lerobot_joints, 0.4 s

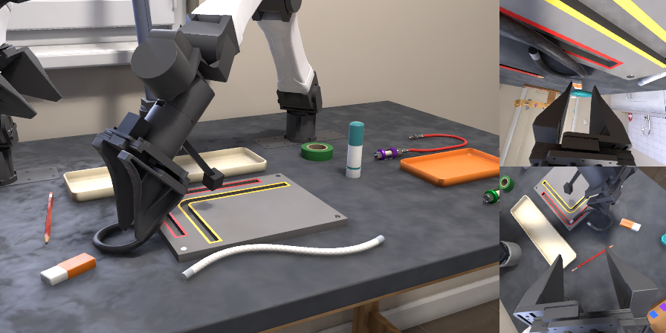R joints -19 -31 129 77 53 104, 258 -226 173, 26 54 -80, 86 -51 -6, 75. L joints 49 40 78 21 73 -18, 403 -144 34, 20 -66 -72, 96 29 0, 36. Camera 1018 -276 337, -85 40 -34, 43 90 1
{"right_j1.pos": -19.5, "right_j2.pos": -30.7, "right_j3.pos": 128.8, "right_j4.pos": 77.0, "right_j5.pos": 53.4, "right_j6.pos": 103.7, "right_grip.pos": 100, "left_j1.pos": 48.6, "left_j2.pos": 40.0, "left_j3.pos": 78.4, "left_j4.pos": 20.7, "left_j5.pos": 73.2, "left_j6.pos": -18.5, "left_grip.pos": 48}

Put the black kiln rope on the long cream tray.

{"right_j1.pos": -19.5, "right_j2.pos": -30.7, "right_j3.pos": 128.8, "right_j4.pos": 77.0, "right_j5.pos": 53.4, "right_j6.pos": 103.7, "right_grip.pos": 100, "left_j1.pos": 48.4, "left_j2.pos": 41.5, "left_j3.pos": 79.4, "left_j4.pos": 19.8, "left_j5.pos": 72.9, "left_j6.pos": -18.9, "left_grip.pos": 48}
